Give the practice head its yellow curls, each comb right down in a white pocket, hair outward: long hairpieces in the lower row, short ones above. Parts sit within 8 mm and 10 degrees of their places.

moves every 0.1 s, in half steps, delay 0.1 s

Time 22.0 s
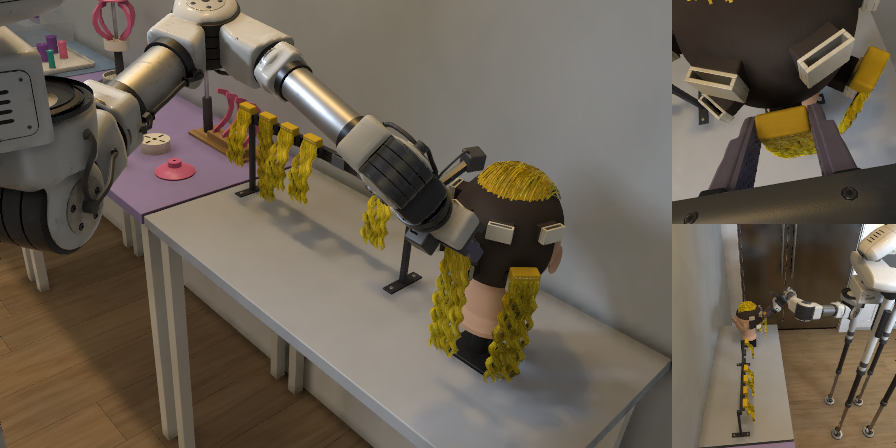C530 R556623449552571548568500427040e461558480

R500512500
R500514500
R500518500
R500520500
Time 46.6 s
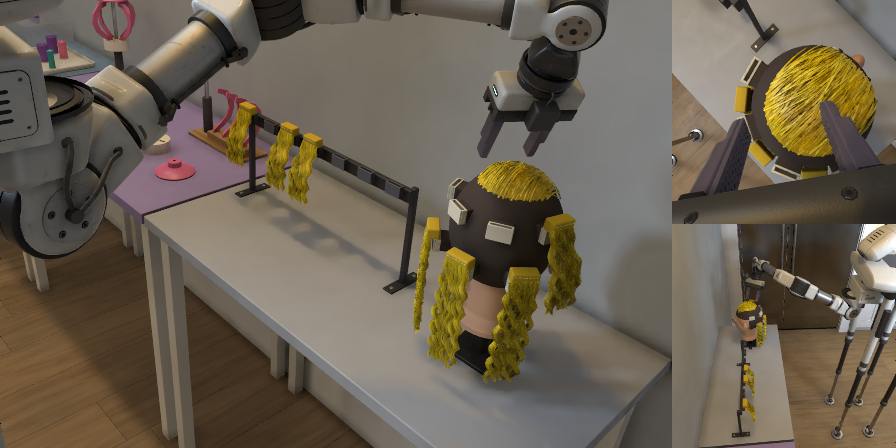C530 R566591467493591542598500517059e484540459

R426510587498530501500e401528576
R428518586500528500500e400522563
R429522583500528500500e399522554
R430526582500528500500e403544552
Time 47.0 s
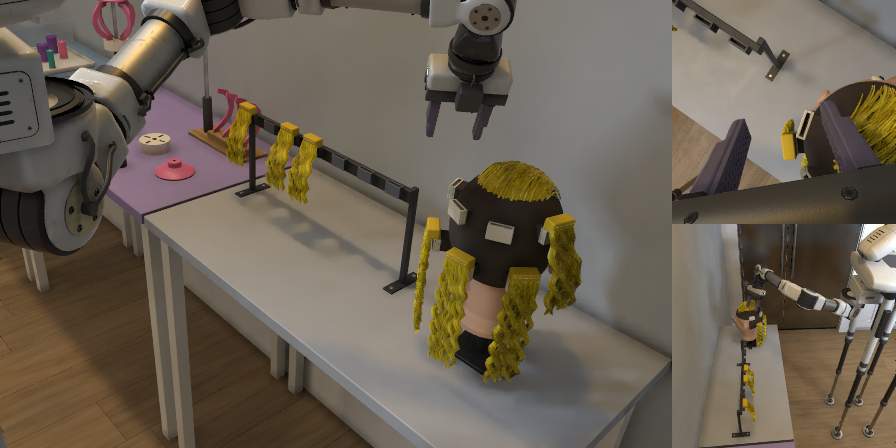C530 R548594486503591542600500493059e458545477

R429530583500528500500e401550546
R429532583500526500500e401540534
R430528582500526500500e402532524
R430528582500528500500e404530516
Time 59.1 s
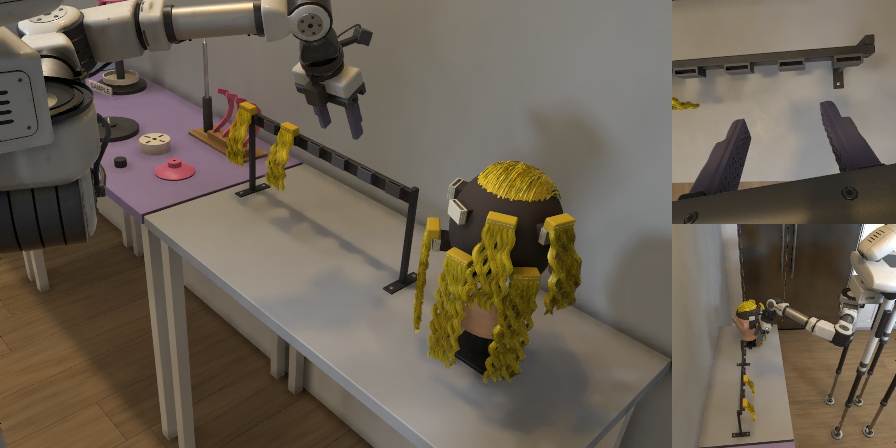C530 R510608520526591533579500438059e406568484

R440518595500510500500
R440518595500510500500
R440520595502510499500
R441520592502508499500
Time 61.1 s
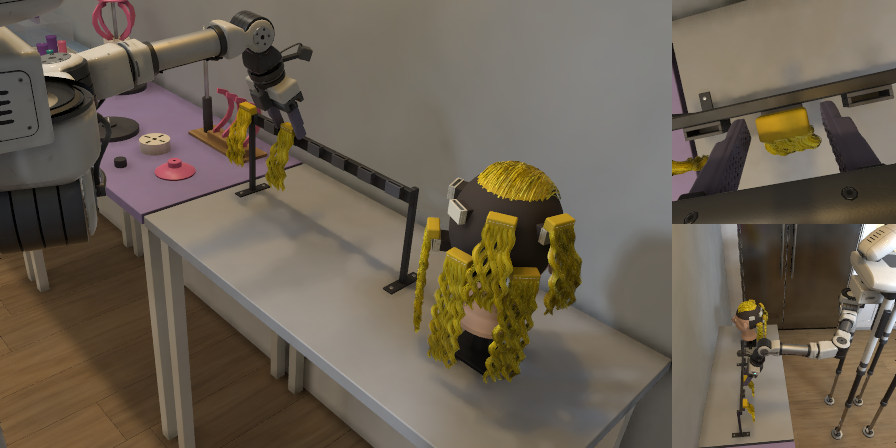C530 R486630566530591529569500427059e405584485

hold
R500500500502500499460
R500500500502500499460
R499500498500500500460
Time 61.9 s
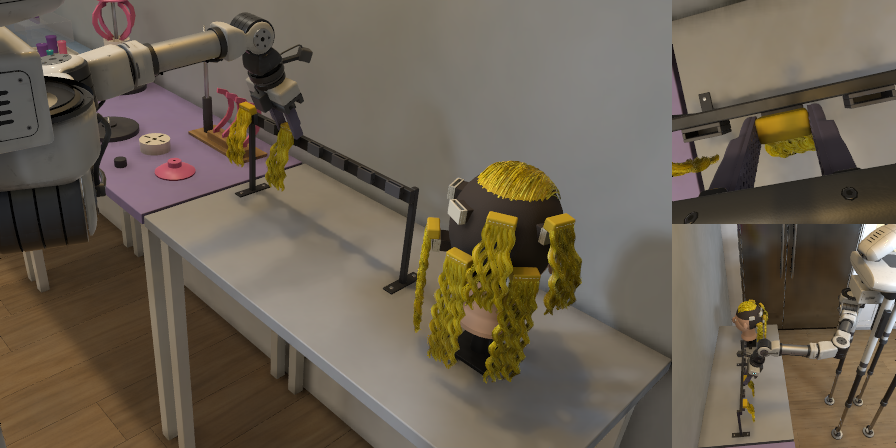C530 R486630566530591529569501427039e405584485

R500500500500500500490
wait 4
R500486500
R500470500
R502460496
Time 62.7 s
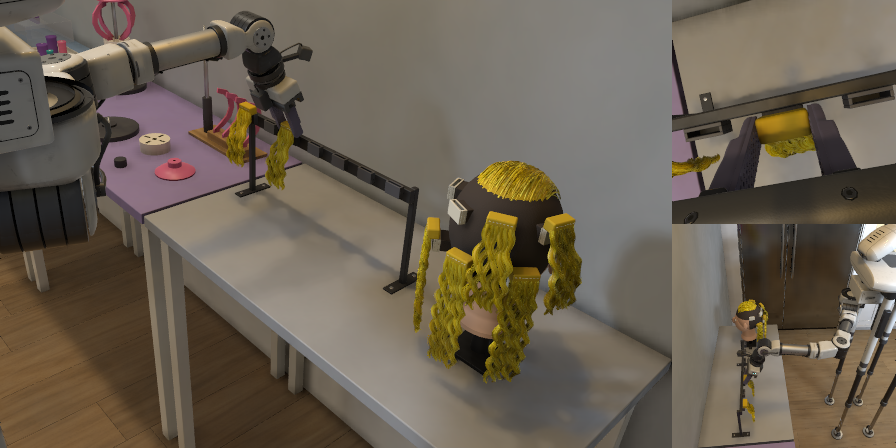C530 R486629566530591529569501427039e405584485

R504460488
R514464468500502500500
R522470447498506501500e485492495
R533474424498508501500
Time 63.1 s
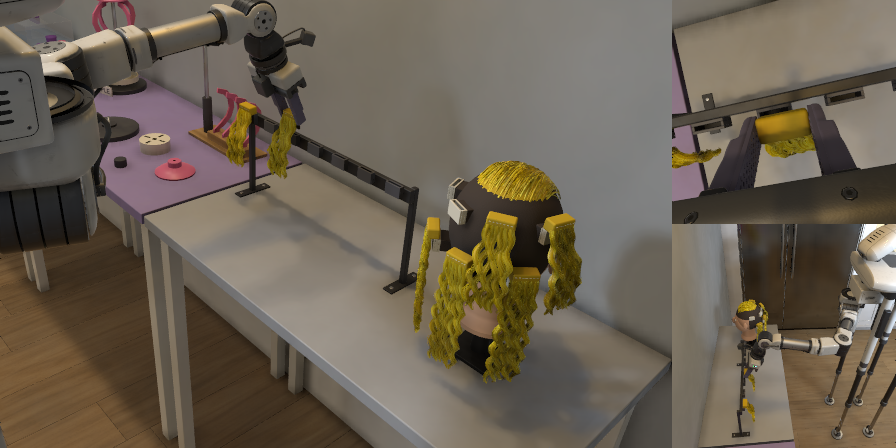C530 R488621562531591529568501427039e404580484

R543478409498510501500
R549482403498512501500
R551482403498512501500
R553484402500512500500
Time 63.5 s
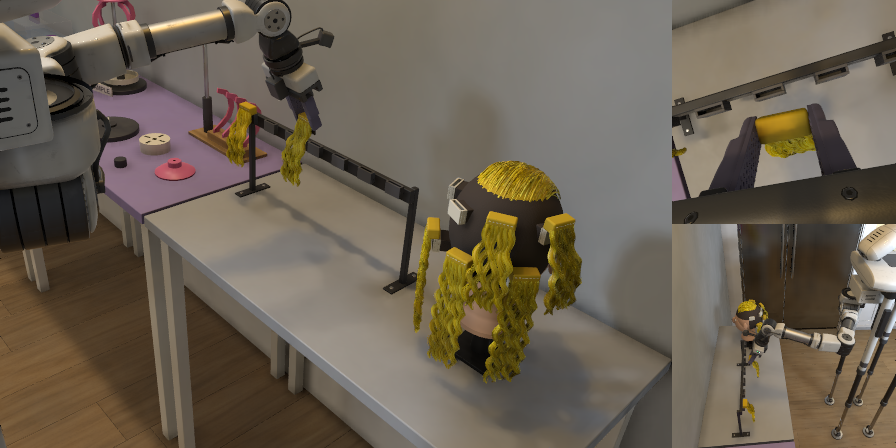C530 R499616541532591526562501421039e401577483

R553484402500512500500
R550484402498512501500
R551484403497512499500
R551484403500510500500
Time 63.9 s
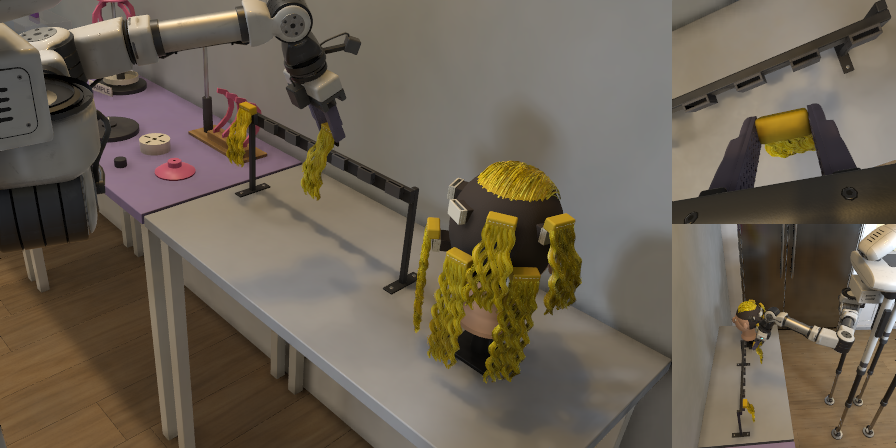C530 R510613520534591523555500416039e404574484

R551484403500510500500
R553484402500512500500
R553486402498512501500
R551486403498512501500
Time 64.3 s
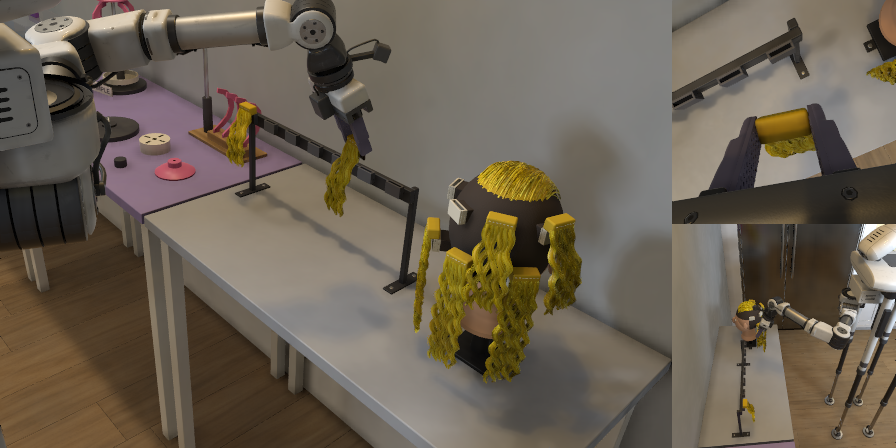C530 R521609500536591520548501412039e411570486

R551484403500512500500
R550484402500512500500
R553484402498510501500e561486505
R554486404499510498500e571488501
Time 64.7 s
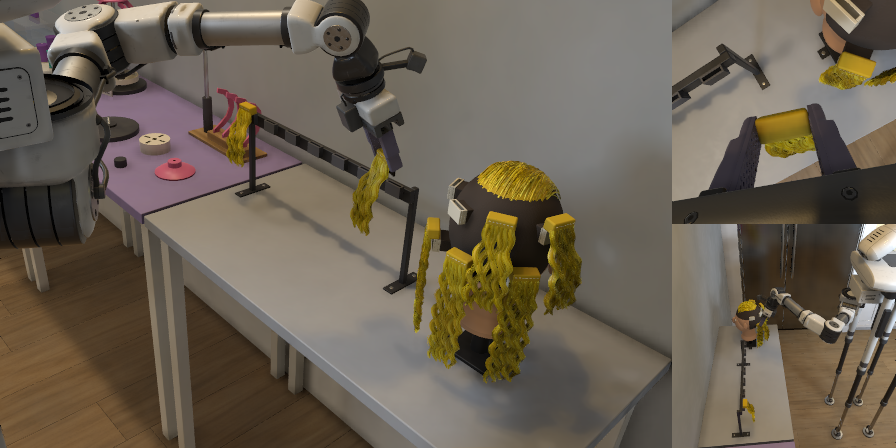C530 R531606482537591517541501409039e419567487

R555486406499512498500
R556486415501512497500
R556490426501510497500
R549496449501506497500
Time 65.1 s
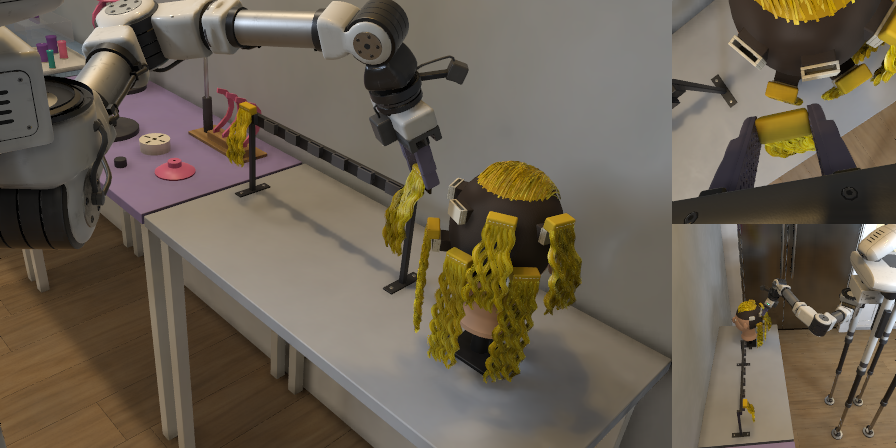C530 R544603462539591514533500406039e438563486

R537498473499504498500
R519498489
R505500497500502500500
R500500500
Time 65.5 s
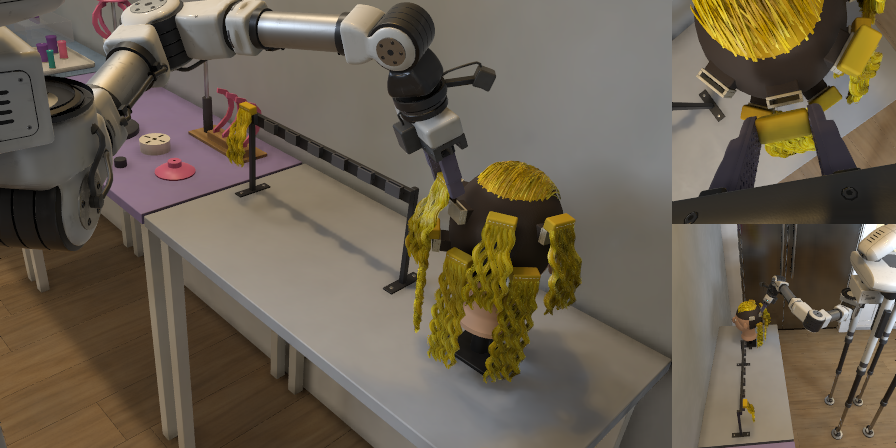C530 R549603459540591513532500405039e443562486

hold
R503500501
R509502504
R516506504
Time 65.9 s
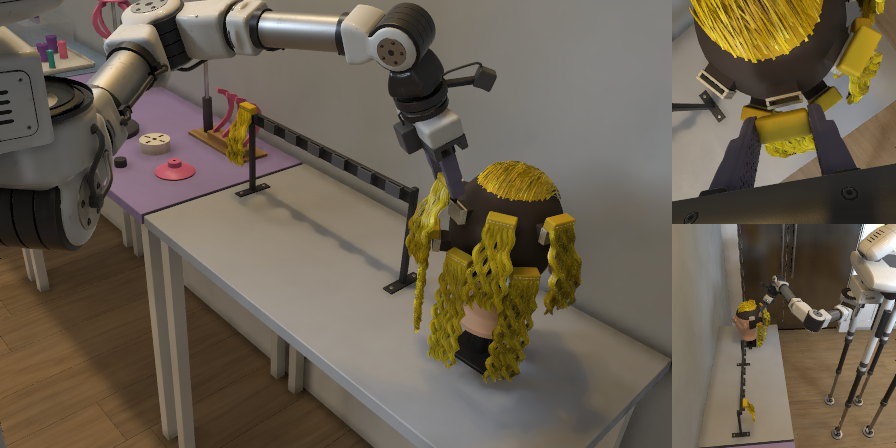C530 R550603459540591513531500405039e443562486

R516508504
R513508502
R505508501
R503508501
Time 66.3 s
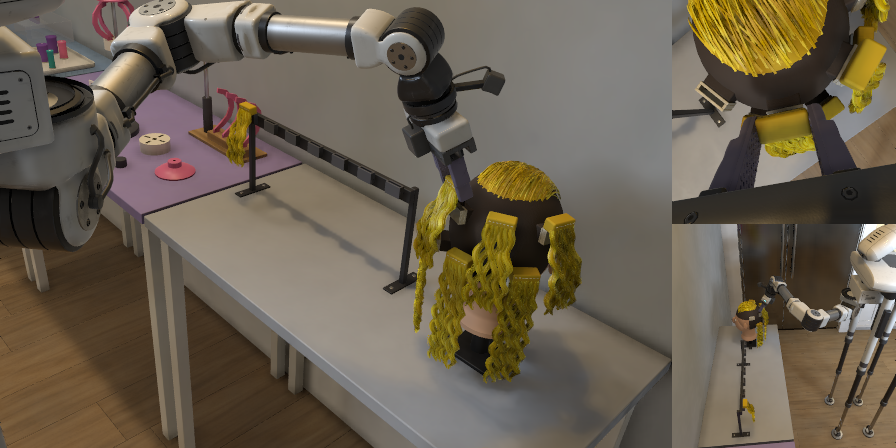C530 R553605459540591513531500405039e446563486

R500510500
R500514500
R500520500
R500522500
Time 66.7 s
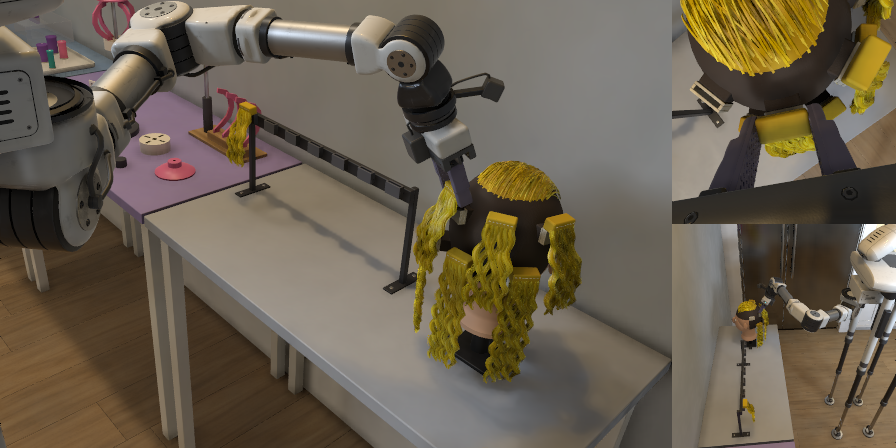C530 R553607459540591513531500405039e446564486

R500520500
R500514500
hold
hold
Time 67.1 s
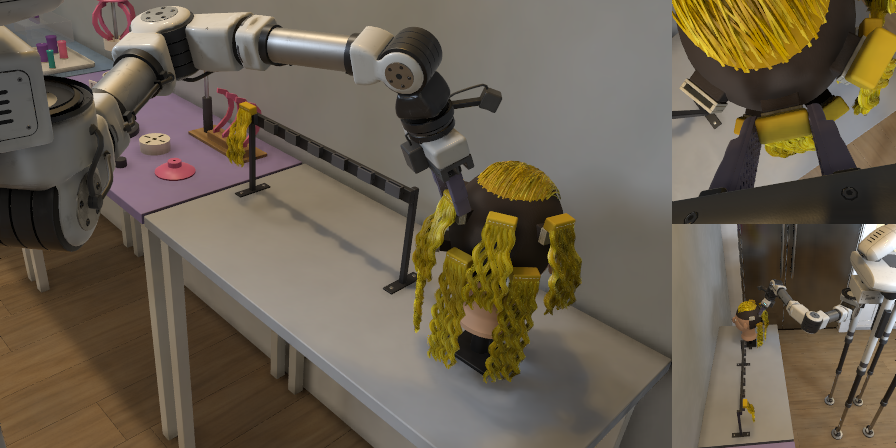C530 R553610459540591513531500405039e446565486

R500504500500500500520
hold
hold
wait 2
R500500500
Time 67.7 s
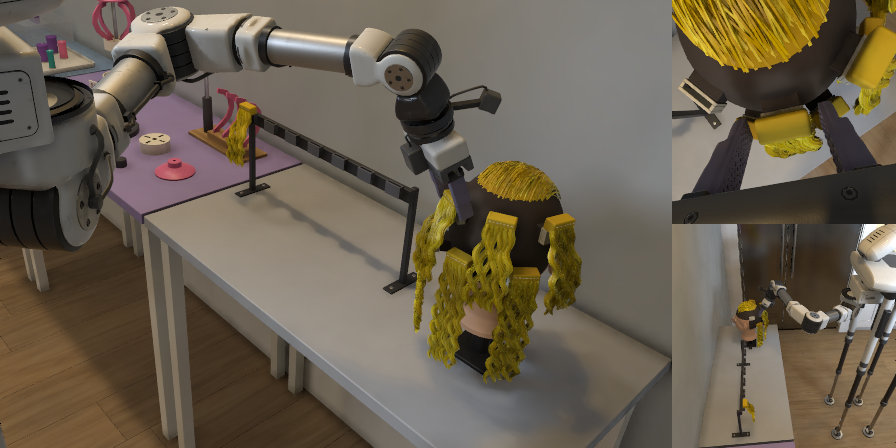C530 R553611459540591513531500405059e446566486

hold
hold
R493486500
R483470499
R471458510500498500500
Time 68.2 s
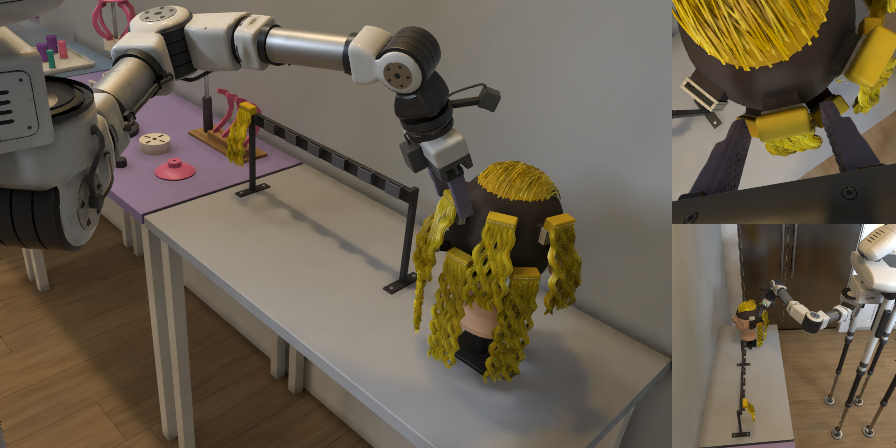C530 R552609459540591513531500405059e445565486

R458460528500496500500
R443468553500494500500
R432478574500492500500
R431490586500492500500
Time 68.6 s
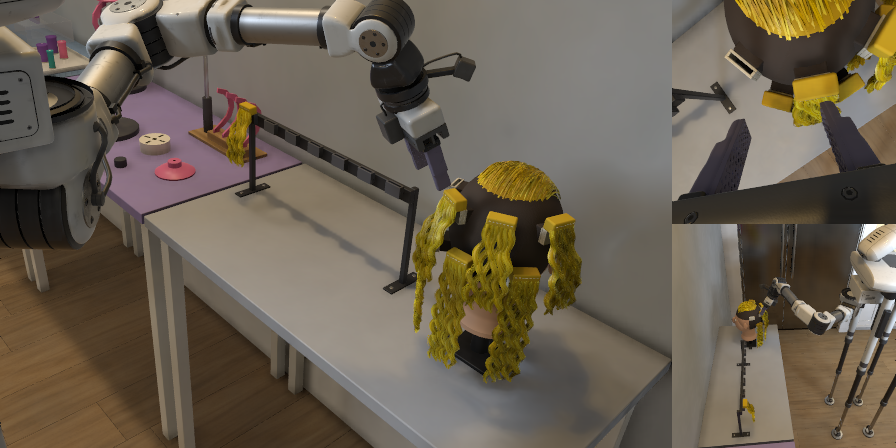C530 R542602467540590515534500406059e436562486

R433500590498492501500
R435508593499492503500
R438510594501490502500e430528496
R437514592500490500500e435528493
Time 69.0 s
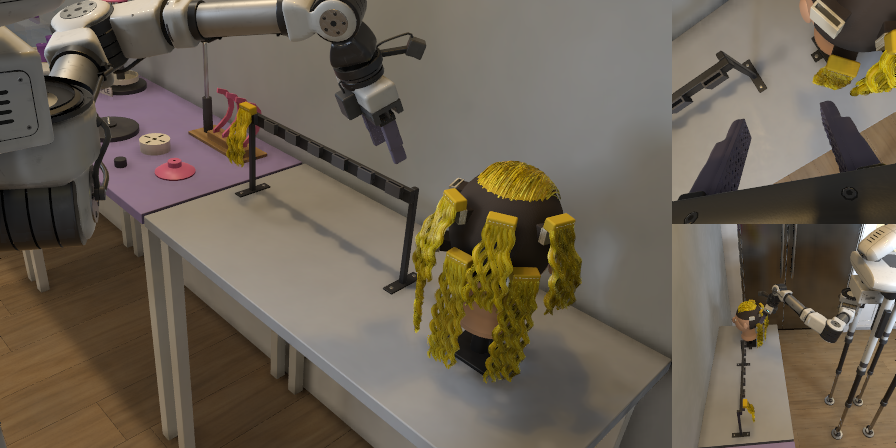C530 R528602485538591517540500408059e419565486

R438514594500490500500e438526491
R438514594500492500500
R438512594500492500500
R438512594500490500500
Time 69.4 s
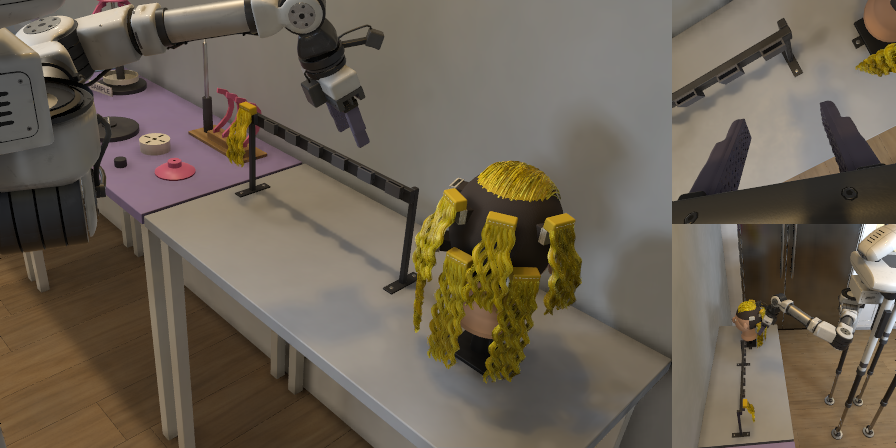C530 R514605505538591519546500411059e406571484

R437512592501490502500
R437512592503490501500
R438512594502490499500
R439514593500492500500
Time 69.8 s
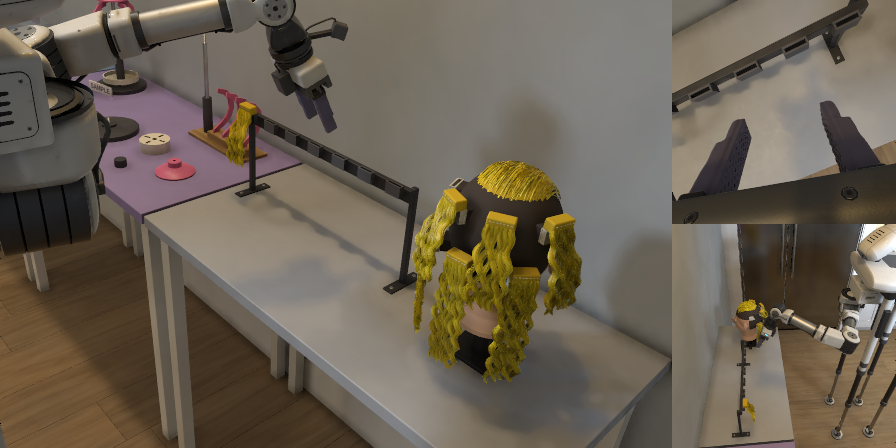C530 R501607524536591522552500414059e397574482

R439514593500492500500
R438514594500490500500
R435512593500490500500
R437512592501490502500
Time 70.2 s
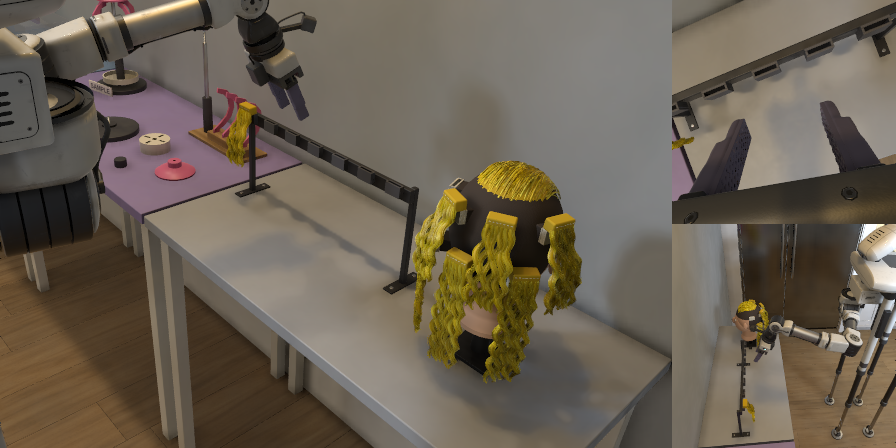C530 R487610544535591524557499418059e394577480

R439514593501490502500
R440514595502490499500
R439514593502492499500
R439514593500492500500
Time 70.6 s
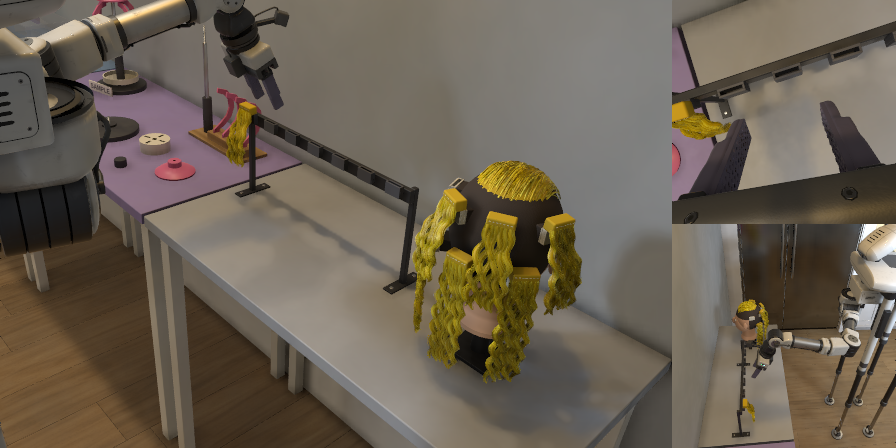C530 R474613563533591526563500422059e396578481

R441516592500490500500
R446516589502490499500
R454518579503492501500
R468518559
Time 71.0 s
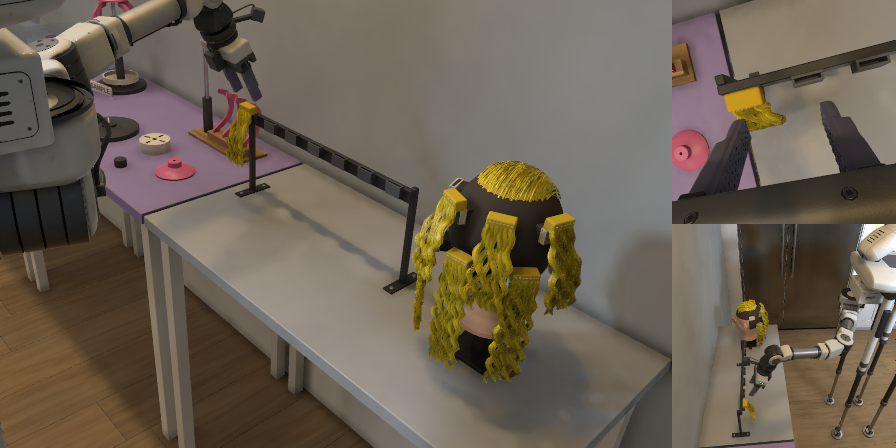C530 R461616582532591528567499426059e403579484

R482516539501496502500
R494510520
hold
hold
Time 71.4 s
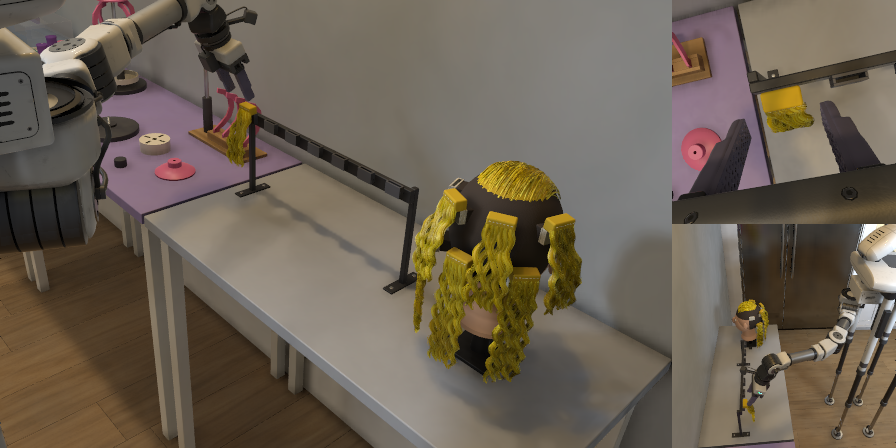C530 R458619589530591529569500427059e412579486

hold
hold
R506510506
R509524511
R515540514
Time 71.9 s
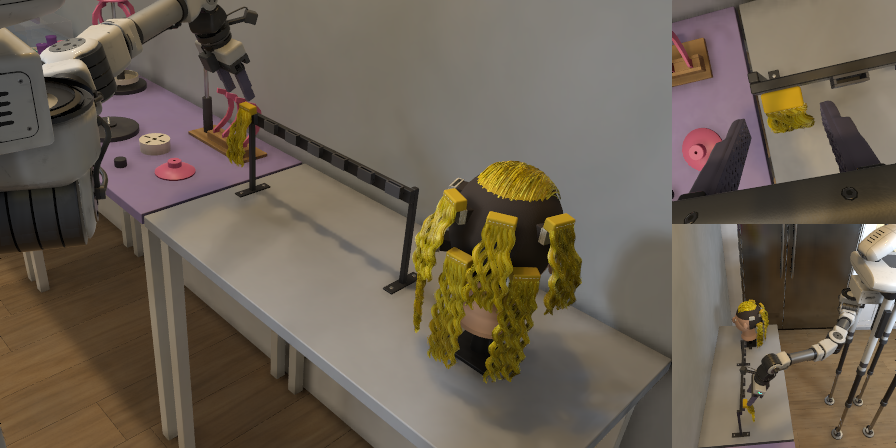C530 R458620589530591529569501428059e413579487

R514546515
R514542512
R511532510
R506518506
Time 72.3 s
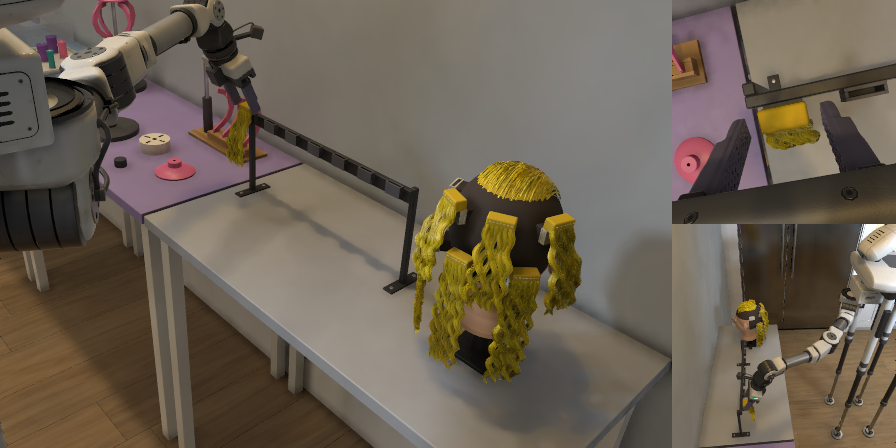C530 R461628592530591529569500427059e419582488

hold
hold
R500498500499500498460
R500500500499500498460
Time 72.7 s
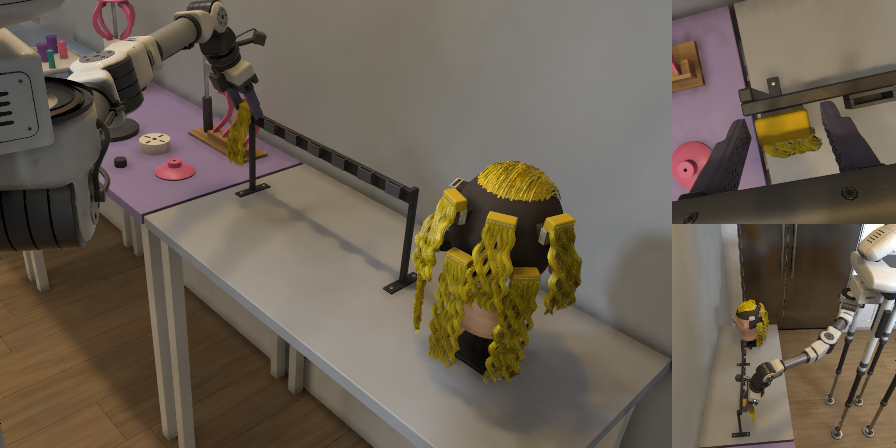C530 R462630593530591529569501427059e421583488

R500500500500500500460
R500500500500500500460
R500500500500500500460
hold
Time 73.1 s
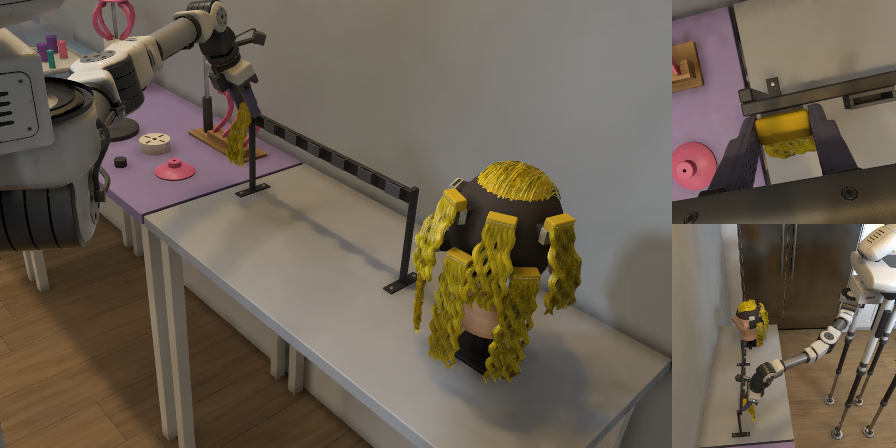C530 R462630593531591529569500427040e422583488

hold
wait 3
R500484500
R500470500
R501460495
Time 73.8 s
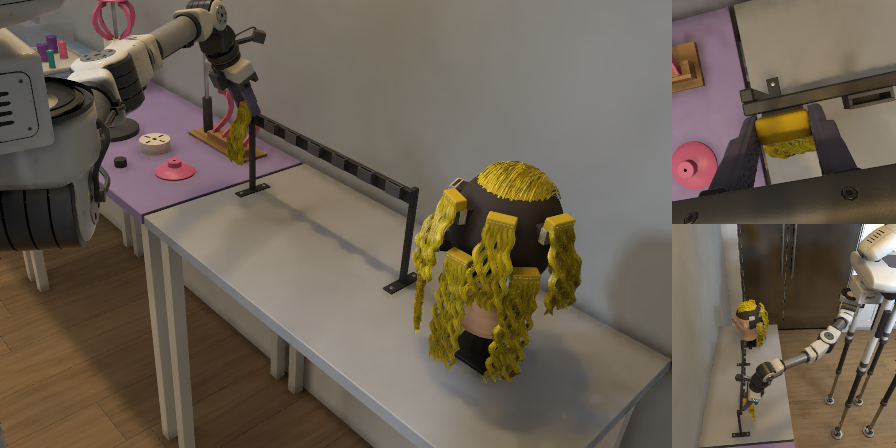C530 R462629593531591529569500427040e422582488

R506460487502502499500
R514466466503508498500
R529472443502512496500
R540478420502518496500
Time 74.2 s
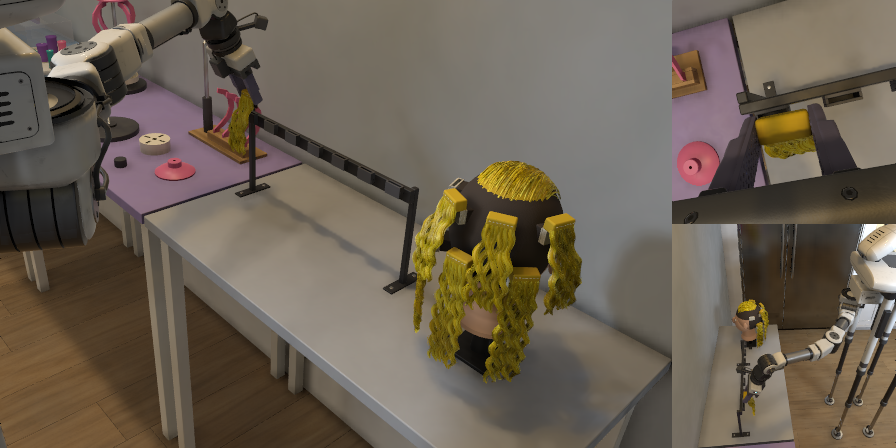C530 R464621588532590529566501425040e416580487

R553480407502524496500
R563482403501528497500
R571482405499532498500e477510493
R575484408497534499500e493508497
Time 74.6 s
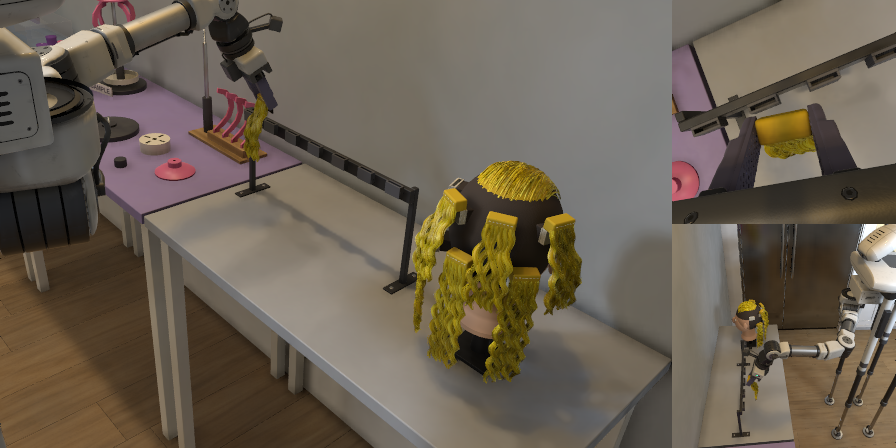C530 R476617569539589525553501415040e401581483

R576486409498534501500e504502502
R576484409498534501500e509498504
R576484409498534501500e515500505
R576484409498532501500e520500506
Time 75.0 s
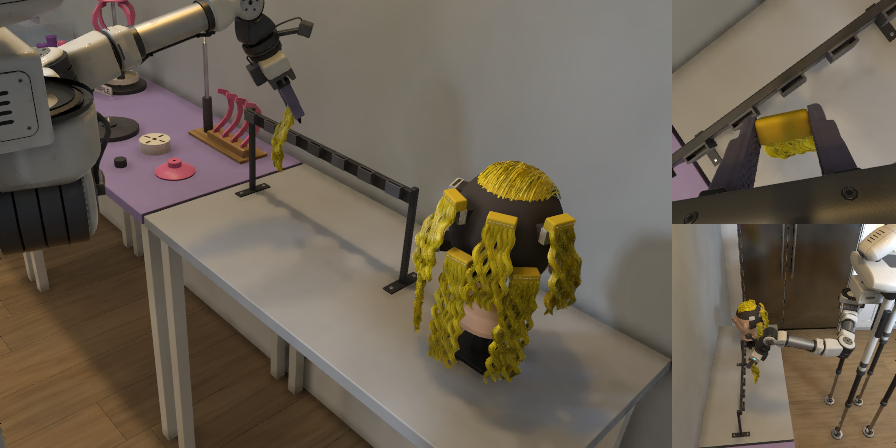C530 R492614551543589514531500405040e401582483

R574486411500532500500
R573486412500532500500
R574486411500532500500
R574486411498532501500
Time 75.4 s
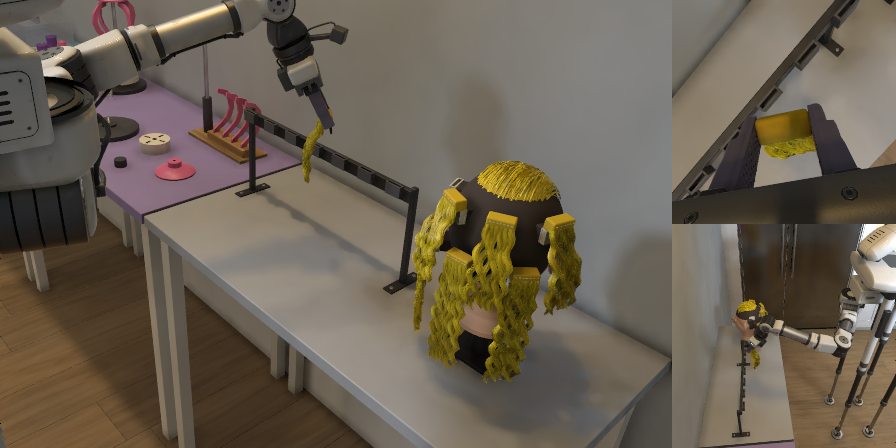C530 R507611532544589504508500400040e405582485

R573486412499532503500
R573484412501532502500
R573484412500532500500
R573486412498532501500
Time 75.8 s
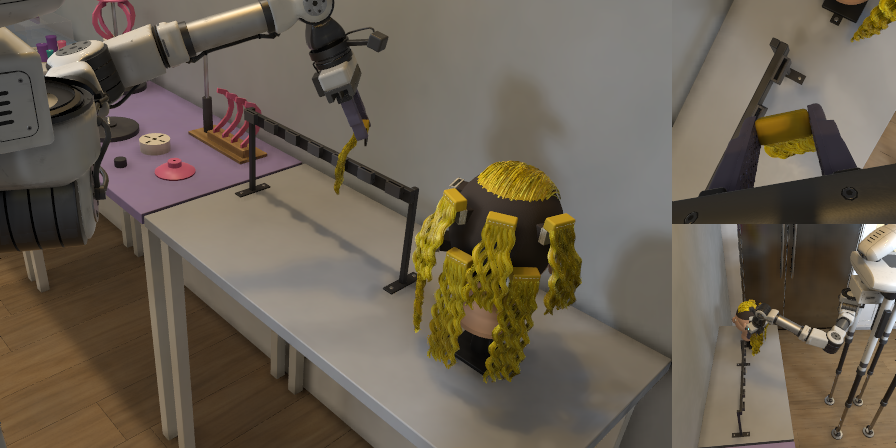C530 R523608514543590494485501401040e415580487

R573486412500532500500
R574486413500532500500
R574486413500532500500
R570488418501528502500
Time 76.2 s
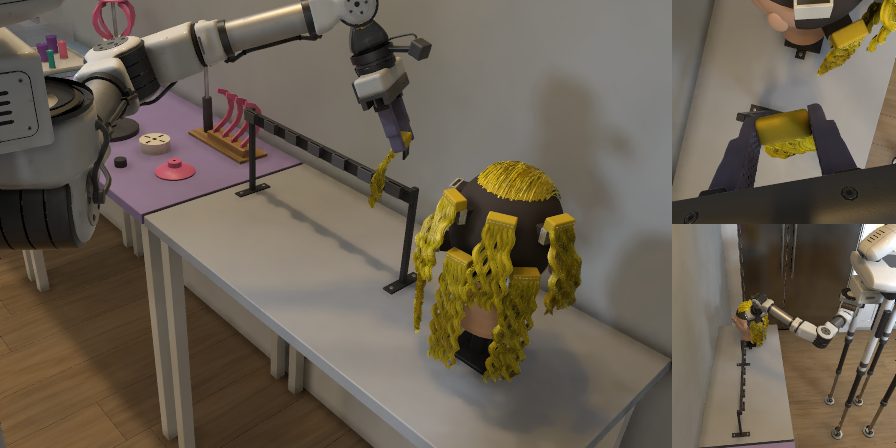C530 R539605496540590484463500407040e428578489

R563492427501524502500
R548496445500518500500
R533498466500510500500
R517498485500504500500
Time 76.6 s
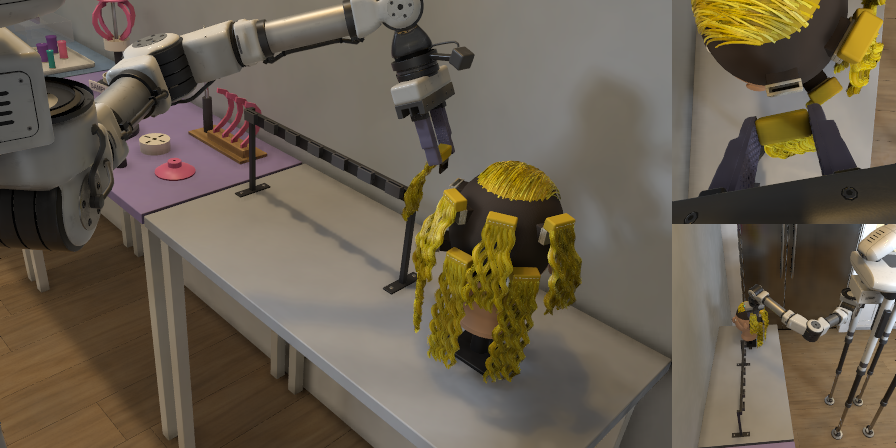C530 R551604482536591479448500414040e442576488

R506500494
hold
hold
R509508495
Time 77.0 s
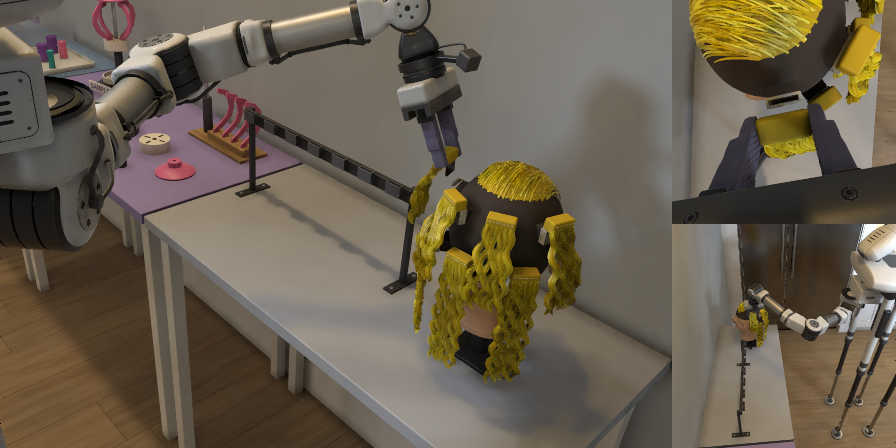C530 R552603481536591478448500415040e445575488

R516516488
R515520486500502500500
R511520491
R505514497
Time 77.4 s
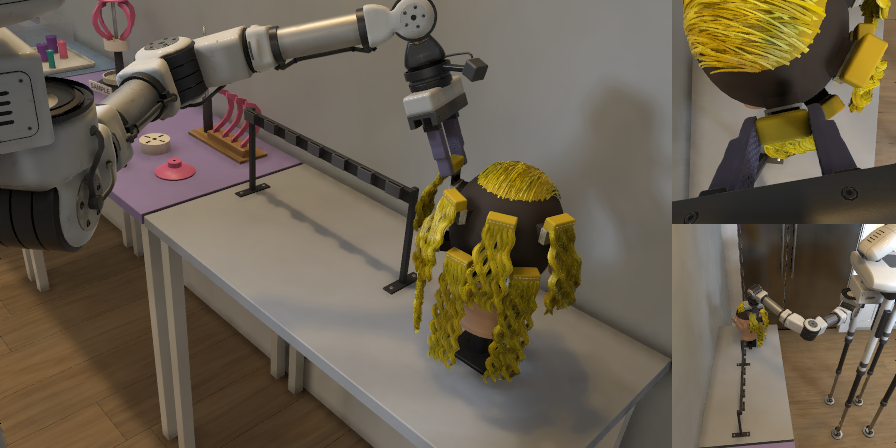C530 R555606479536591478447500415040e446576487

R502512499
R500512500
R500514500
R500518500
